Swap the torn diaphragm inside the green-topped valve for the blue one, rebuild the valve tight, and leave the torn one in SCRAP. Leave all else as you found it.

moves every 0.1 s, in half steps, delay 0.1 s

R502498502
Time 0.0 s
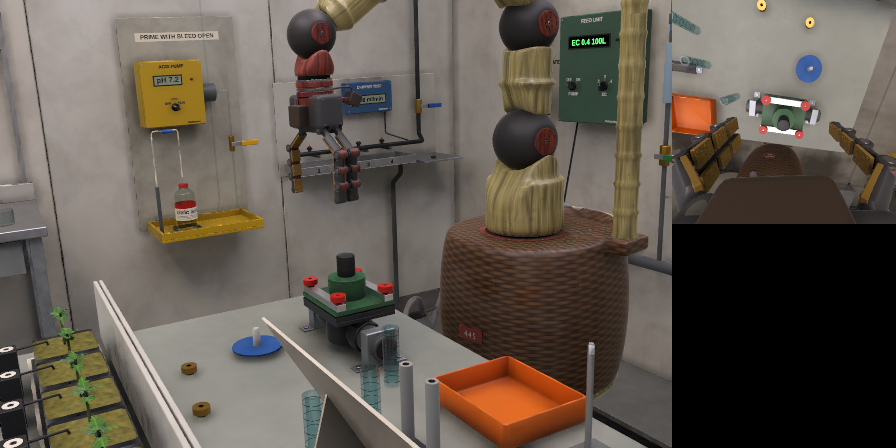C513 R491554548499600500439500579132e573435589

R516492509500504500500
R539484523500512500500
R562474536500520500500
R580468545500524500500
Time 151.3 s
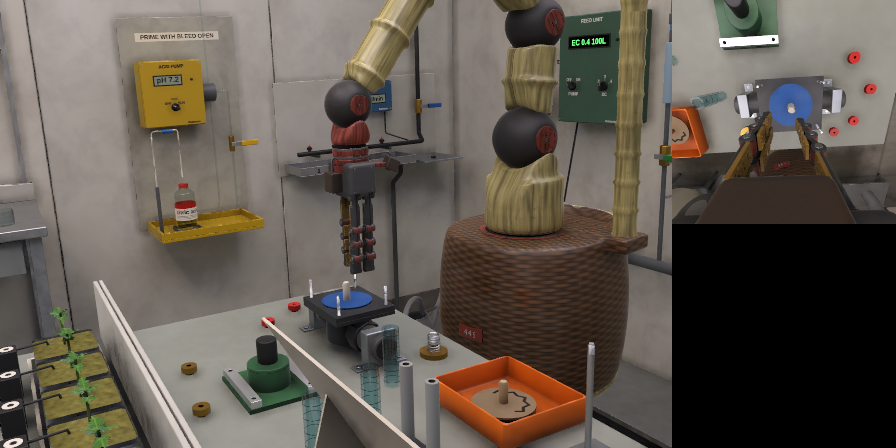C513 R507584551499600500457499590042e569440586

R611498451
R613502453
R603512457
R579540468
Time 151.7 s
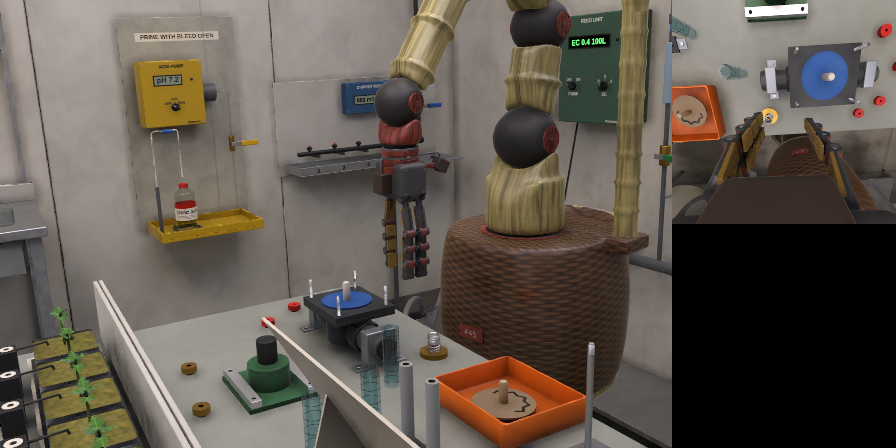C513 R528584541499600501457499590066e580438587

R553570477
R527590491
R510590498
R503572504
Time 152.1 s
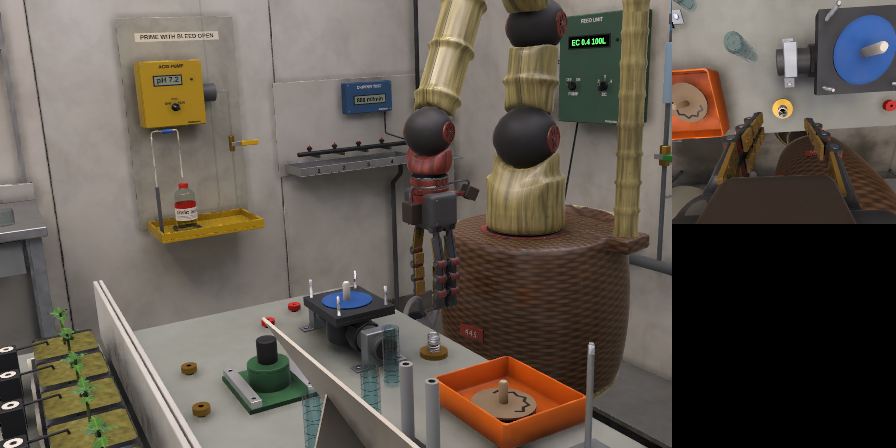C513 R537599536499600501457499590066e577442580

R501548504
R501520504
hold
hold
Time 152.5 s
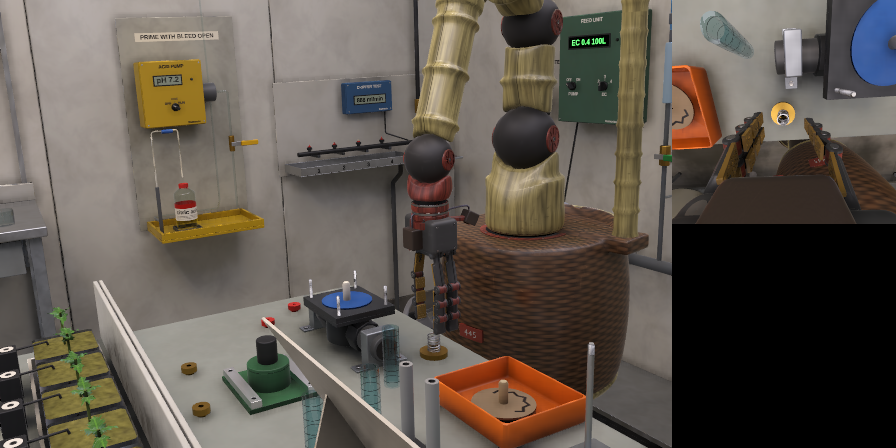C513 R537608536500600500457500590066e571447573

hold
hold
hold
hold
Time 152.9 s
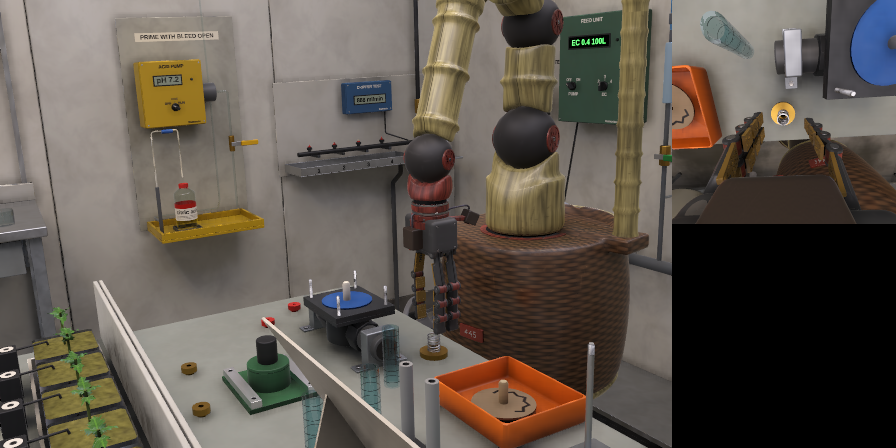C513 R537608536500600500457500590066e571447573

R500516500
R500536498
R500550500
R500548500
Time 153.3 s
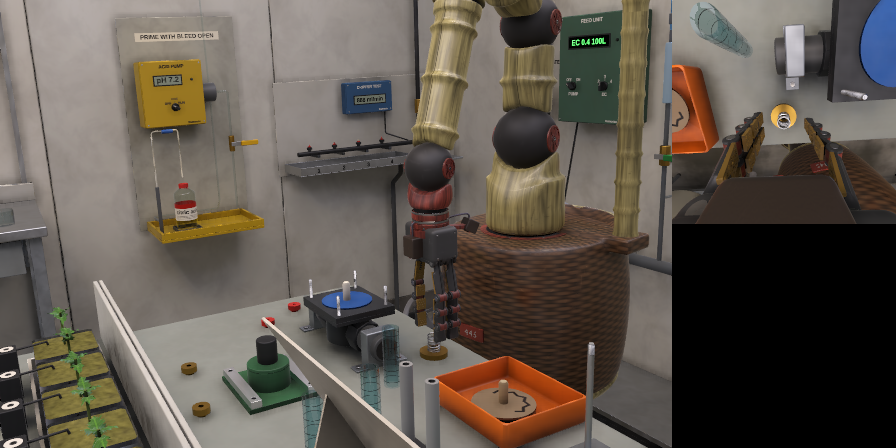C513 R537613536500600500457500590066e569449571

R503540504
R503528504
R501512504
hold
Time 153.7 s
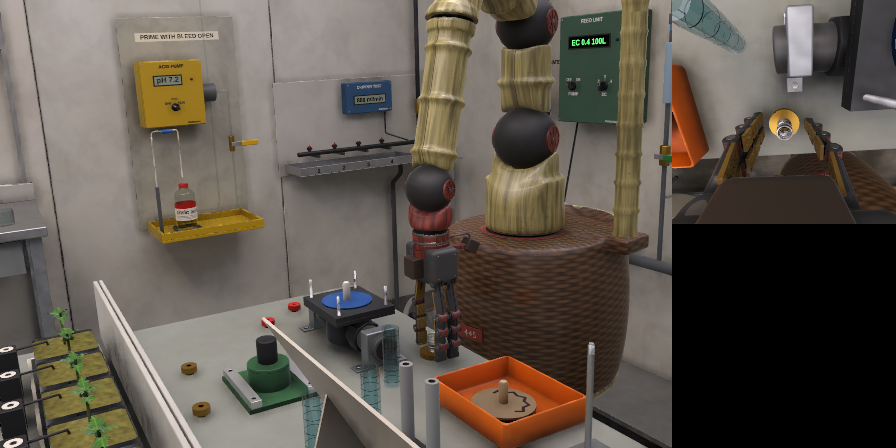C513 R537620536500600501457500590066e564454565

hold
R500498502500500500476
hold
hold
hold
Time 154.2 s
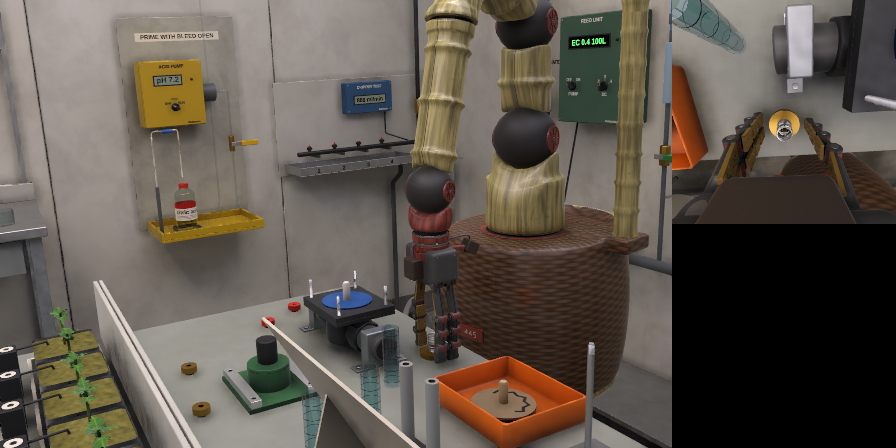C513 R537621535500600500457500590066e563455564

hold
hold
hold
hold
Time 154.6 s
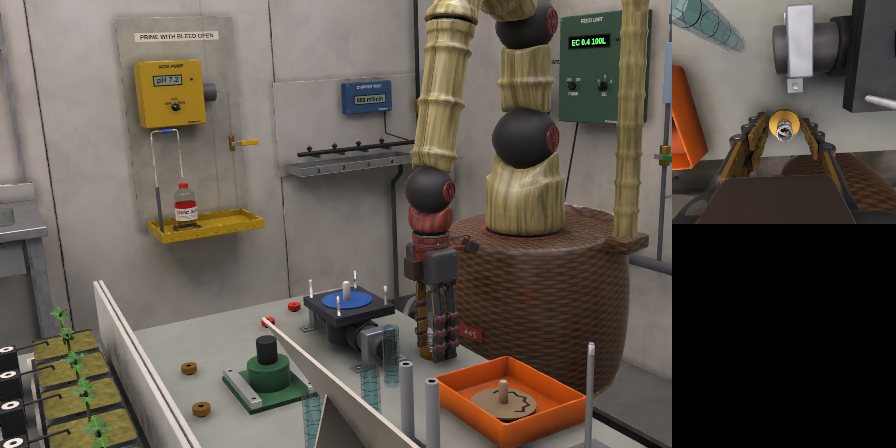C513 R537621535500600500457500590050e563455564

hold
hold
R501496504500500500492
hold
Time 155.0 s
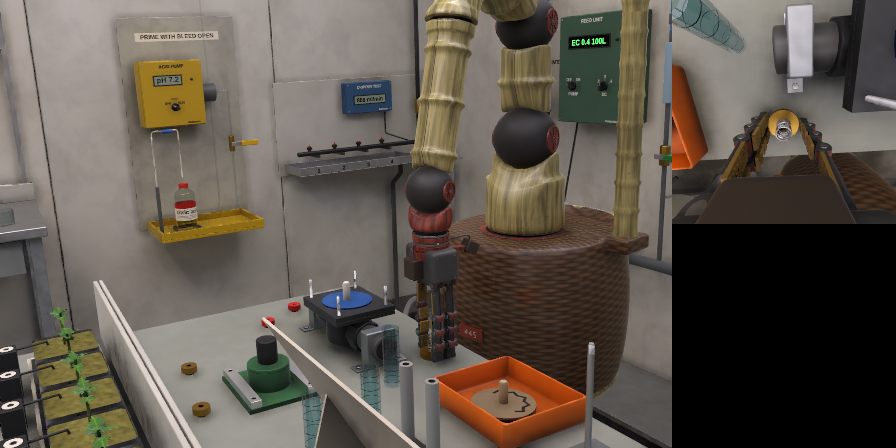C513 R537621535500600500457500590047e563455564

hold
hold
hold
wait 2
R500470502
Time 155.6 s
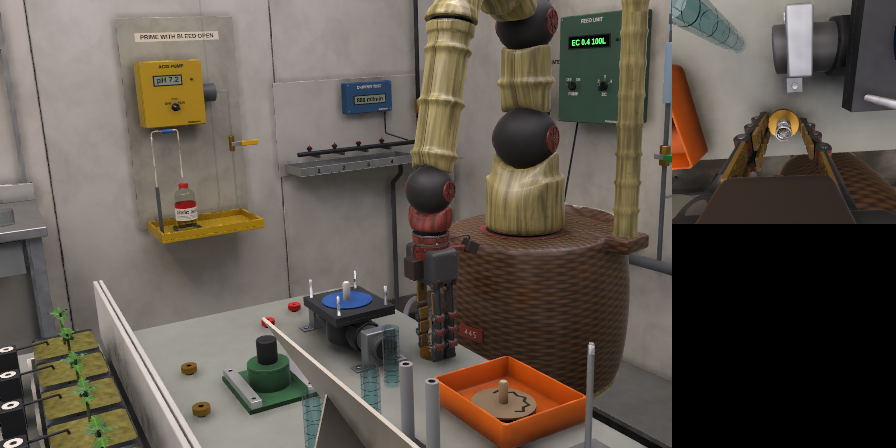C513 R537621536500600501457499590047e563455564

R500438502
R498406500498500500500
R501394504
R498386500
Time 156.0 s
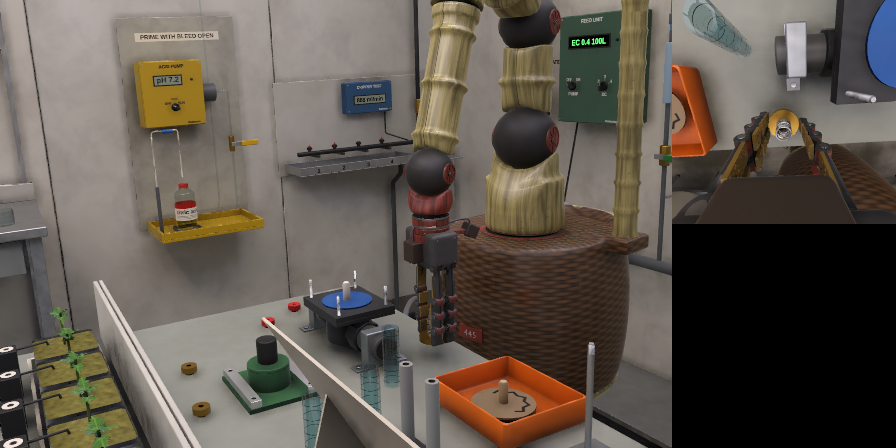C513 R537611536500600500456500590047e569448571

R493390504
R468406515
R440428528
R414458540
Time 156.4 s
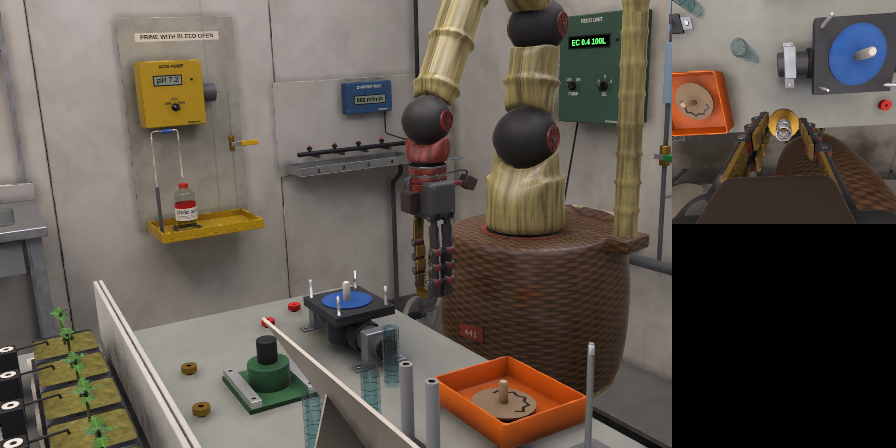C513 R536592536499600499456500590047e581439585

R401482546
R398496551
R400498551
R409498547
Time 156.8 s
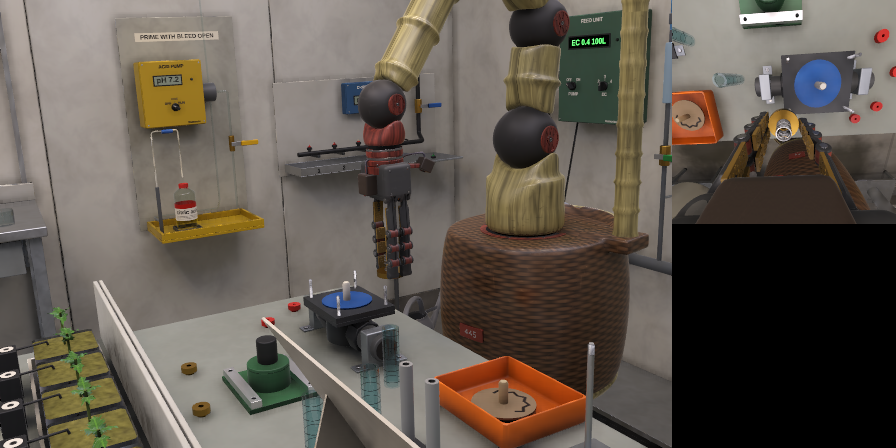C513 R517585545501600499457501590047e575439586

R420500541
R444510528
R469520517
R489518508
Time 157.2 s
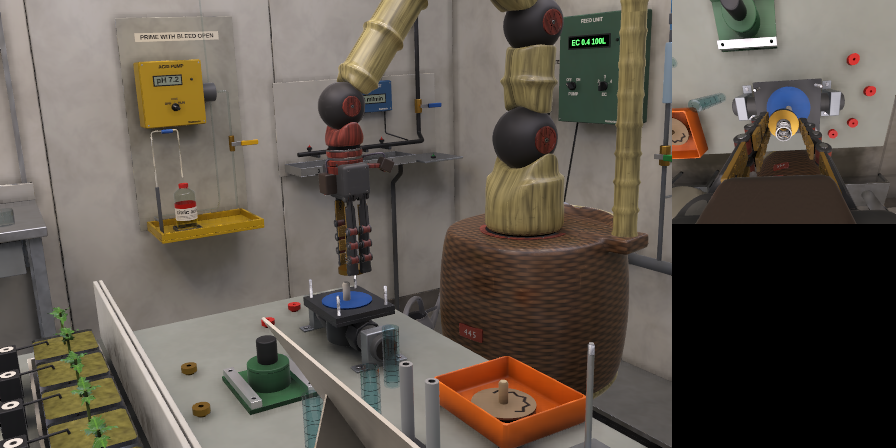C513 R501585553501600500457501590047e566441586

hold
R500496502
hold
hold
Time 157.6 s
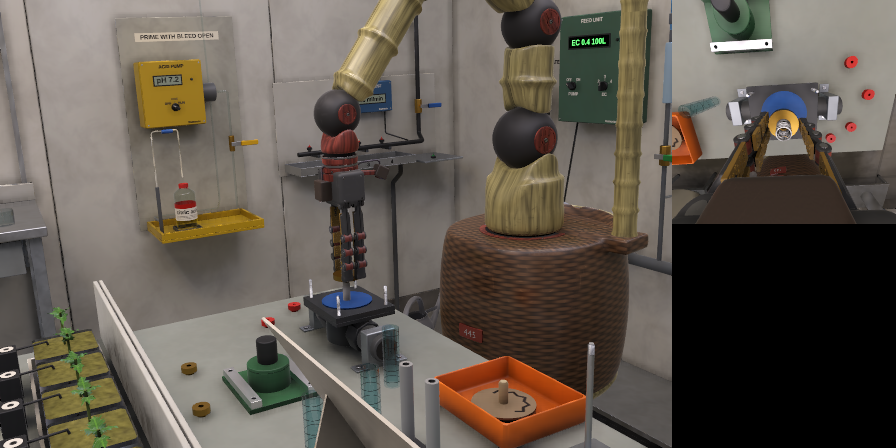C513 R500588554500600500457500590047e564442585

hold
hold
hold
R500506502
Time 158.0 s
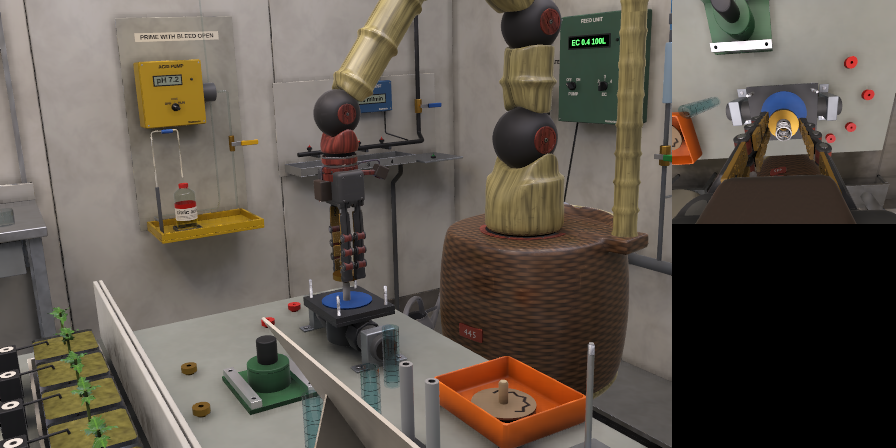C513 R500588554500600500457500590047e564442585

R499514504
R499520504
R500520502
R502526502
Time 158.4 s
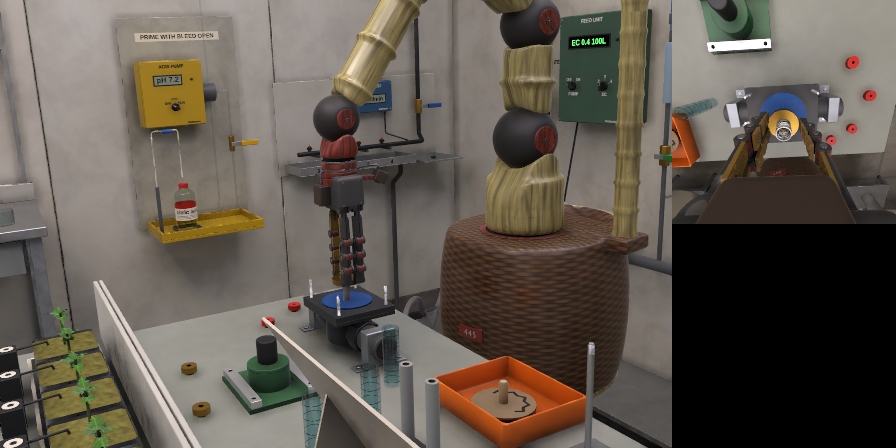C513 R499591554500600500457500590047e562443584

R502530502
R502528502
R500522502500500500517
R500512502
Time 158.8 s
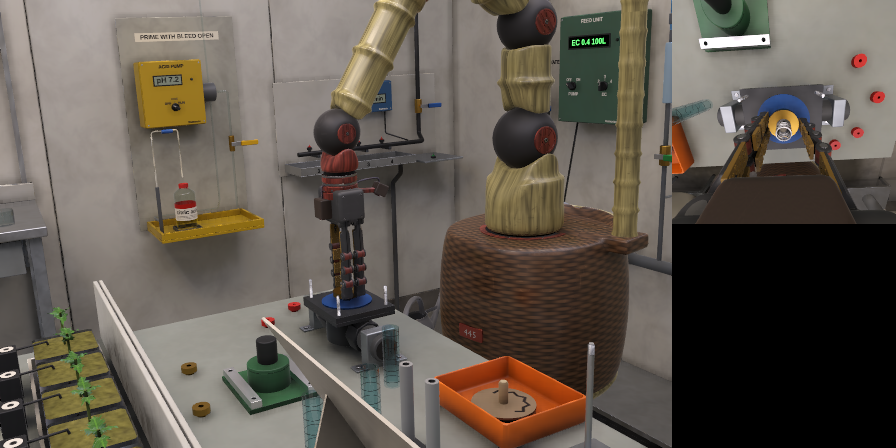C513 R499597554500600500457500590047e558446582

hold
hold
hold
hold
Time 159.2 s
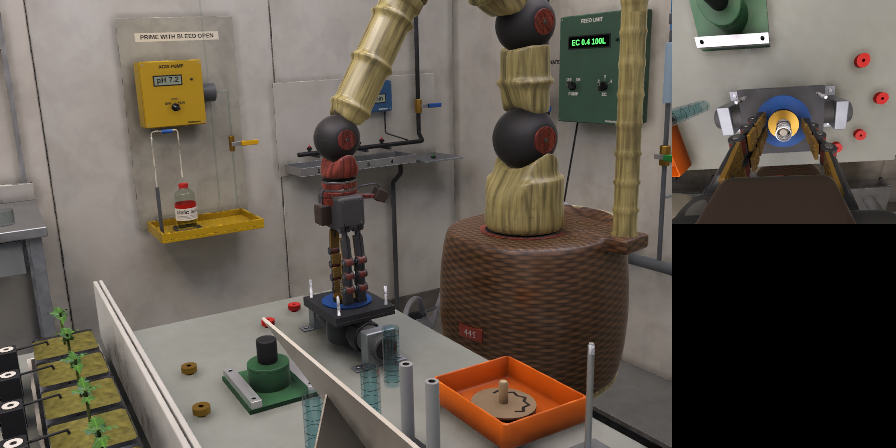C513 R499599554500600500457500590061e557447582

hold
hold
R502478502
R502458502
R500442502
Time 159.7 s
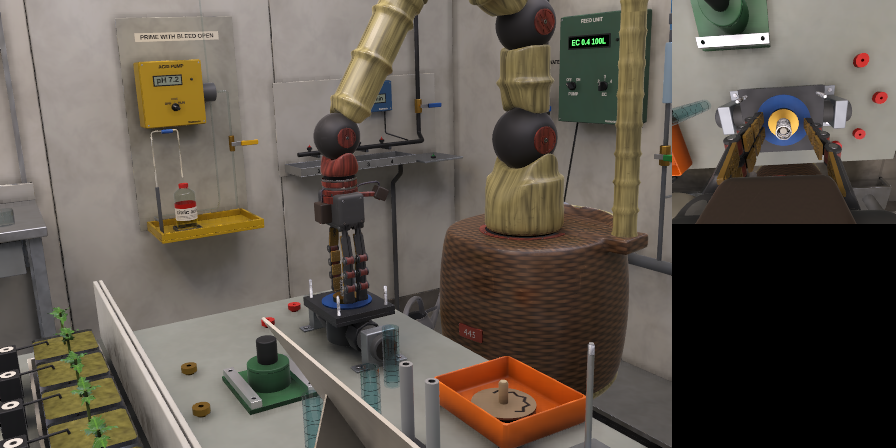C513 R499597554500600500457500590064e557446582

R500444500500500500488
R489448488
R478458472
R454474444
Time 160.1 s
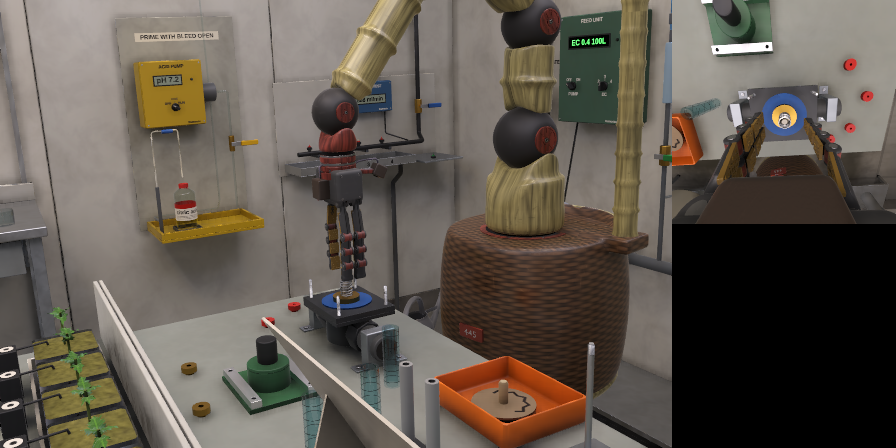C513 R498586552500600500457500590064e564442585

R435490419
R418498398
R412498389
R412498389
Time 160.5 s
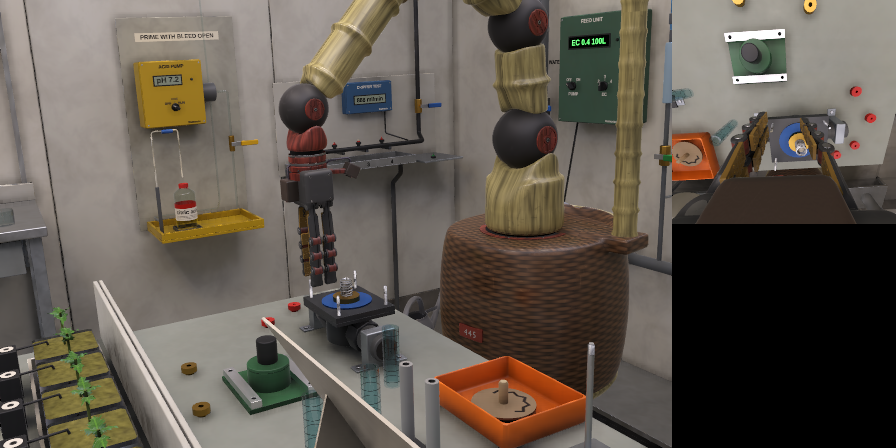C513 R484584535501600501457499590052e555446577

R418500396
R432522414
R449546437
R473556467
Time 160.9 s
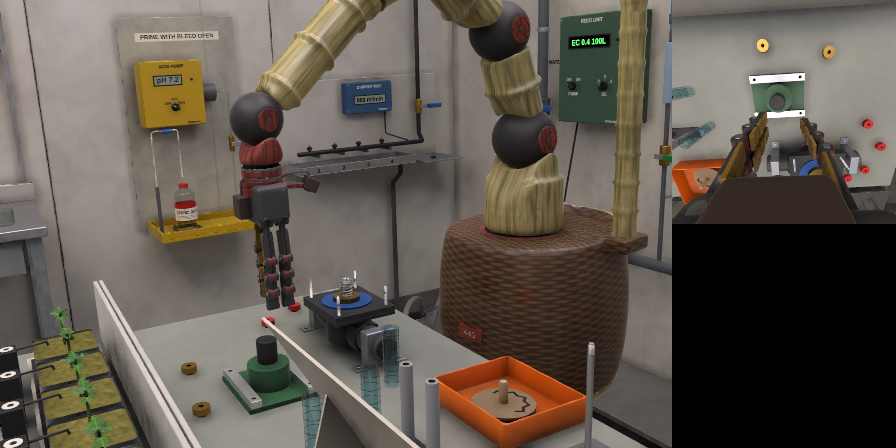C513 R468587515501600501457499590052e541456564

R490546490
R501524504
R503506505
hold
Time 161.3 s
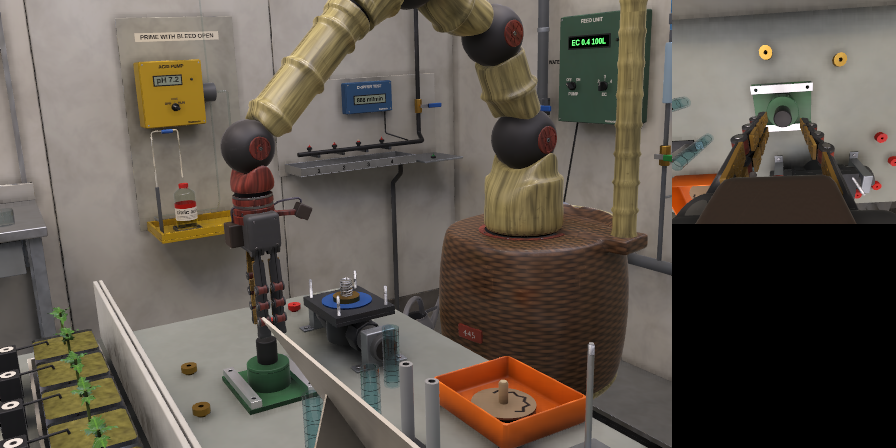C513 R466596512501600501457499590052e535463560

hold
hold
hold
hold
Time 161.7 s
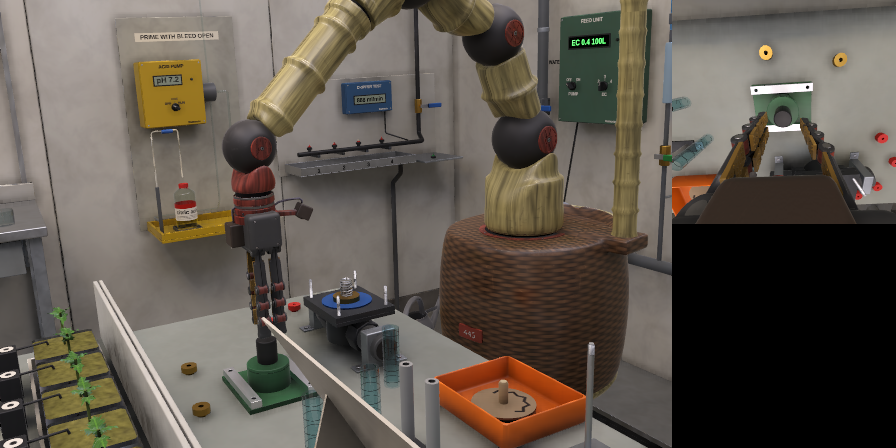C513 R466596512500600500457500590052e535463560

hold
R500514500
R500532498
R500546498
R498544500
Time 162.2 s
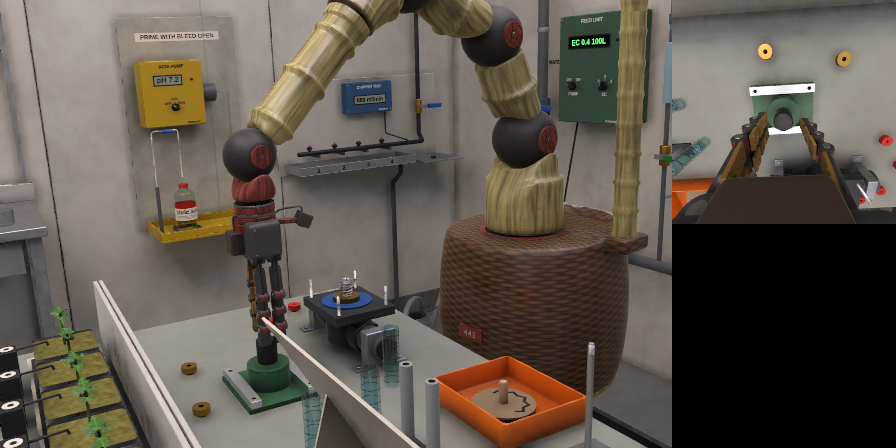C513 R466599512500600500457500590052e534464559

R500536502
R503526504
hold
hold
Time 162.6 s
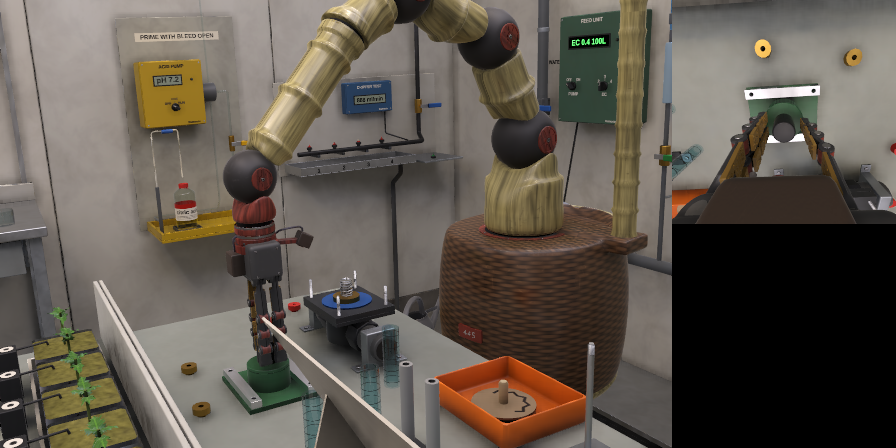C513 R465608512500600500457500590052e531469557

R501496504
R501498504500500500472
hold
hold
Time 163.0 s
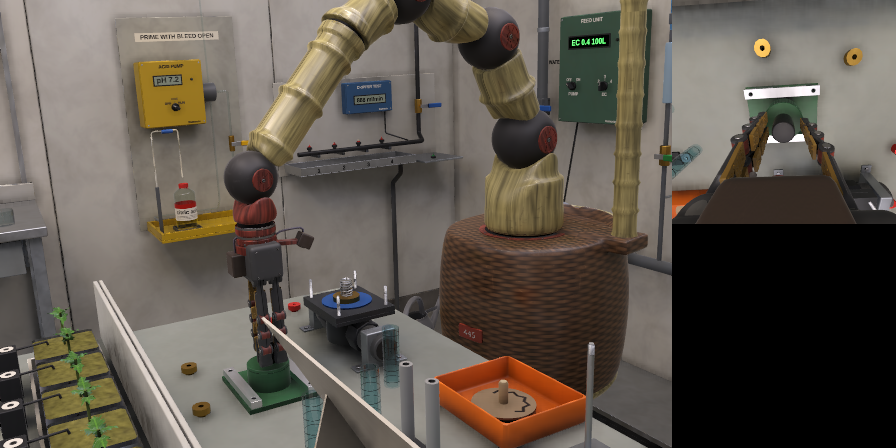C513 R466608512500600500457500590052e531469557

hold
hold
hold
hold
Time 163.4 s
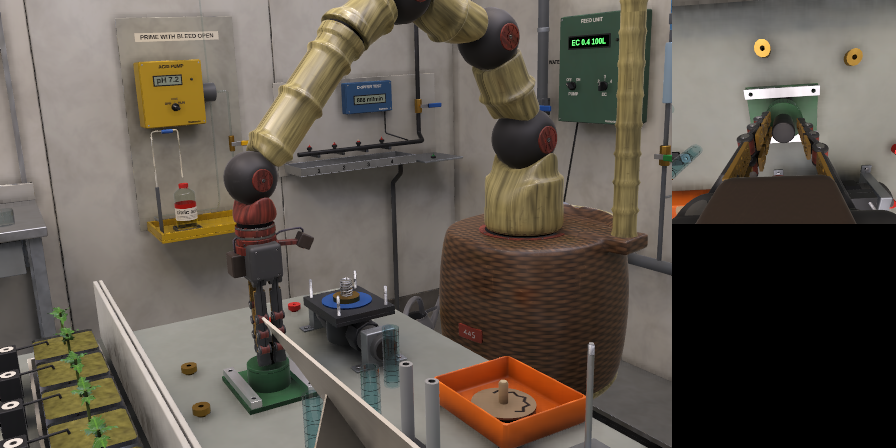C513 R466608512500600500457500590037e531469556

hold
hold
hold
hold
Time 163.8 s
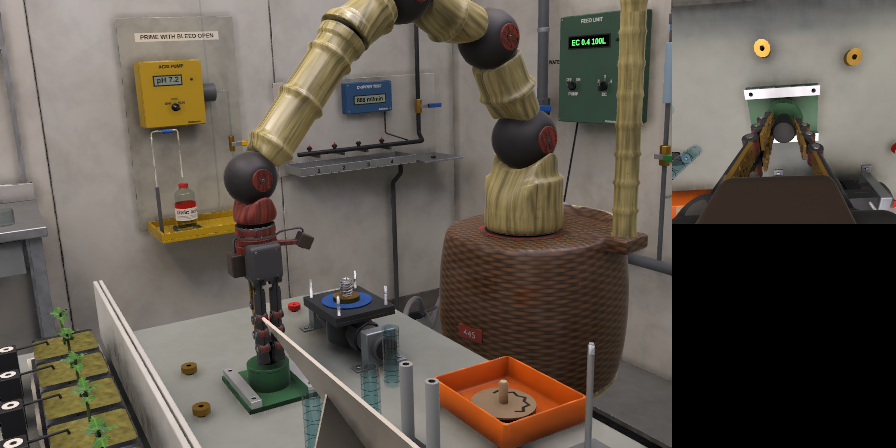C513 R465608512500600500457500590032e531469556

hold
R502496502498500500490
hold
hold
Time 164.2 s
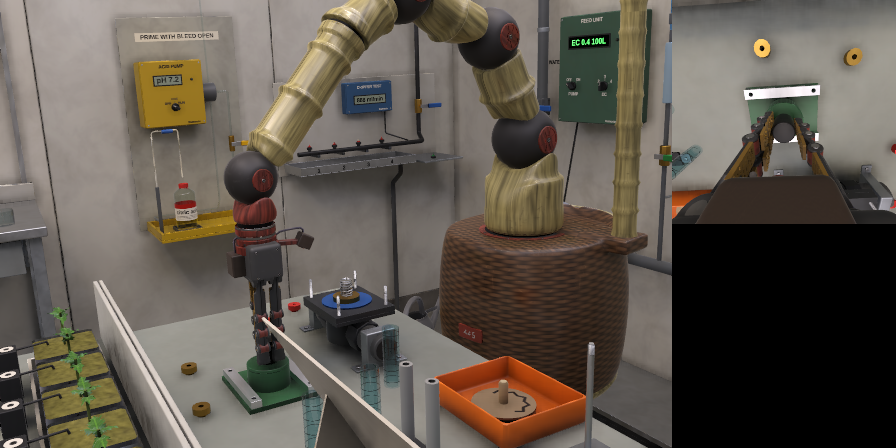C513 R466608512500600500457500590032e531469557

hold
R500496502
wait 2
R500470502
R500442502
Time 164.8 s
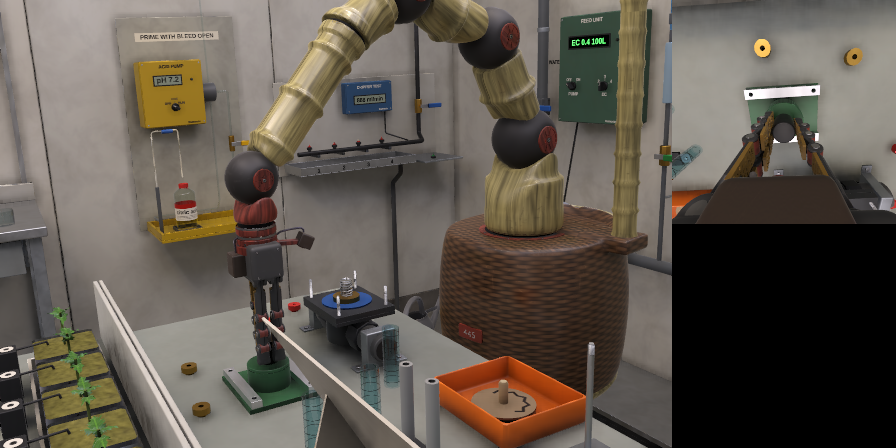C513 R466608512500600500457500590032e531469557

R498406500
R500390502
R500384502
R503388504
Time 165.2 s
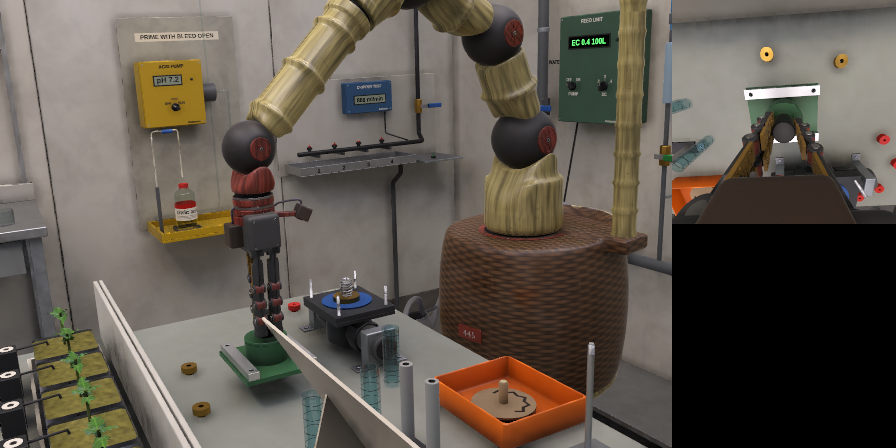C513 R466593512500600500457500590032e536461560

R508400511
R517416523
R536448548
R553474569
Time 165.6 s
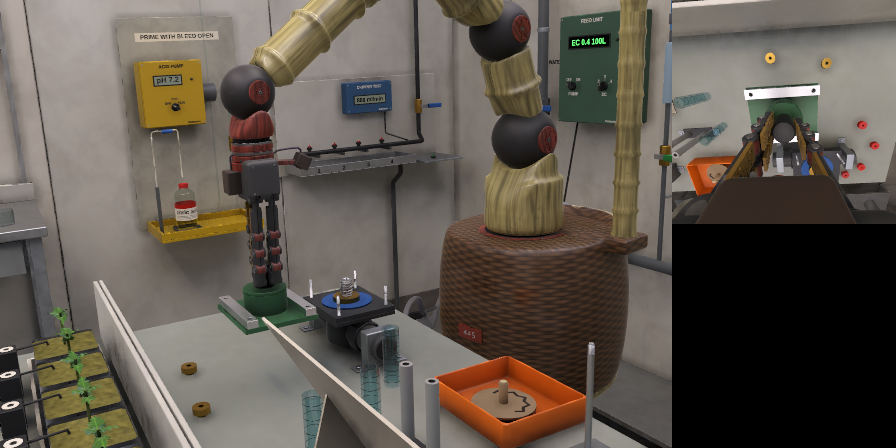C513 R467574514500600500457500590032e544453566

R566490583
R566492585
R568494584
R568496584
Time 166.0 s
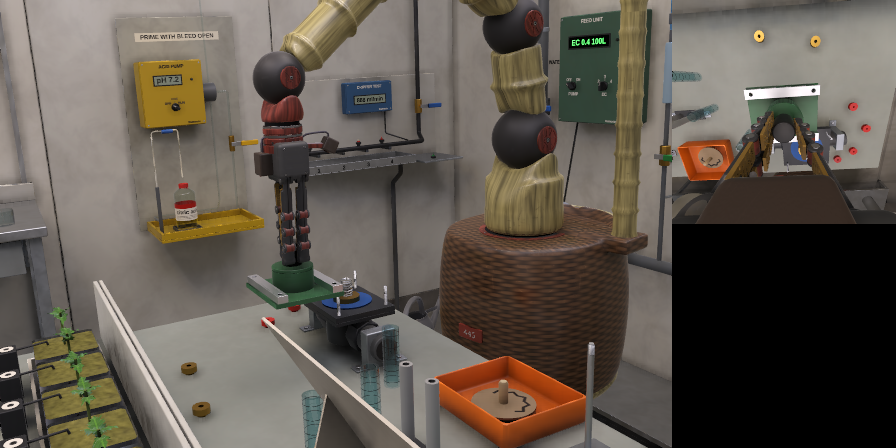C513 R479571528499600499457500590032e555445576

R568494584
R566496583
R560498576
R551506563
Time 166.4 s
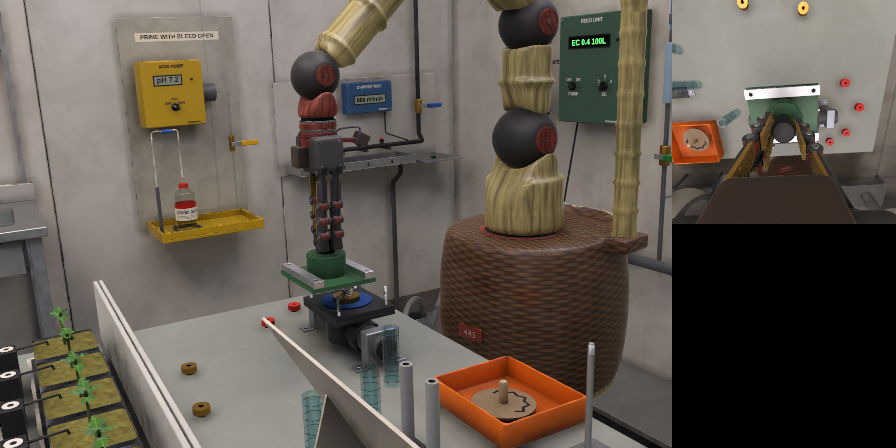C513 R493571545499600499457500590032e567439586

R531516541
R514524518
R503518505
hold
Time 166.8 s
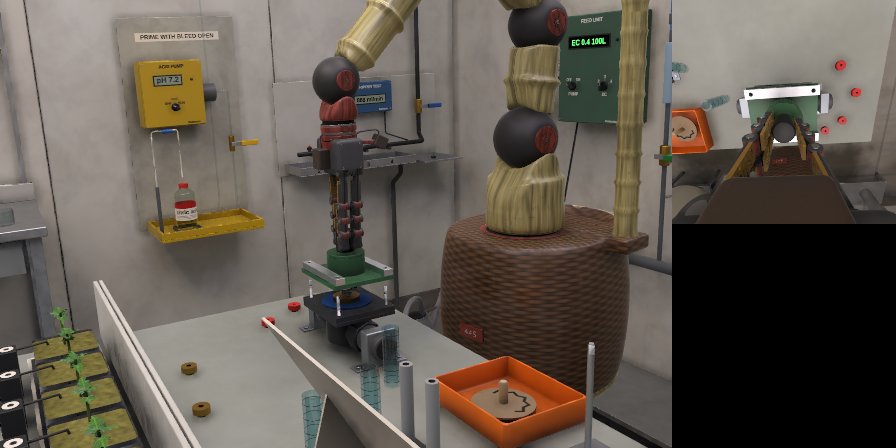C513 R500575554500600500457500590032e572438589

hold
R505492503500500500500
hold
hold
